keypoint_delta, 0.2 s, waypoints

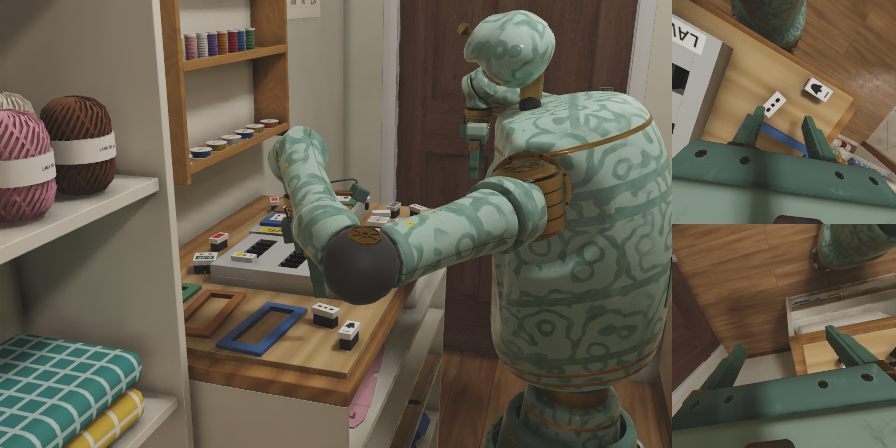R 354 414 1723, 1 100 0, -30 0 -96, 110. L -24 436 1038, 16 99 -1, -5 0 -100, 53. Base. Camera 532, 0 31 95, 100 0 0

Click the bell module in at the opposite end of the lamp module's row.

R500500500500500500500500500 L524504467491499489526499483 B500500500
